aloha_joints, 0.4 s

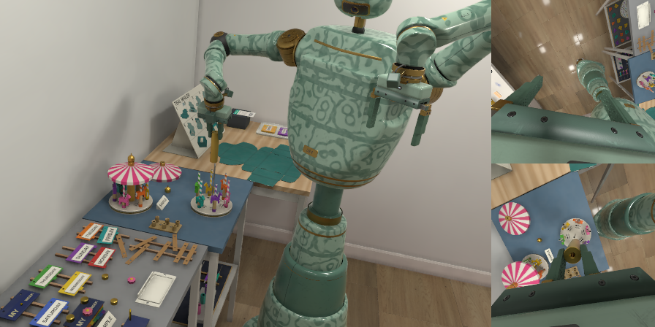R joints 52 78 -76 130 110 -110 59, 242 -360 310, -23 -12 -97, -48 88 0, 28. L joints 5 140 2 123 161 -83 47, 300 350 593, 0 0 -100, 0 -100 0, 110. Torso joints 557. Base. Camera 1250 880 948, -62 -66 -42, -76 65 11
[0.090, 2.440, 0.030, 2.153, 2.808, -1.451, 0.827, 1.00, 0.913, 1.368, -1.328, 2.268, 1.922, -1.914, 1.028, 0.25, 0.557, 0.000, 0.000, 0.000]

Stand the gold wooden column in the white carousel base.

[0.088, 2.439, 0.030, 2.151, 2.807, -1.450, 0.827, 1.00, 0.874, 1.410, -1.338, 2.289, 1.865, -1.856, 0.990, 0.20, 0.557, 0.000, 0.000, 0.000]
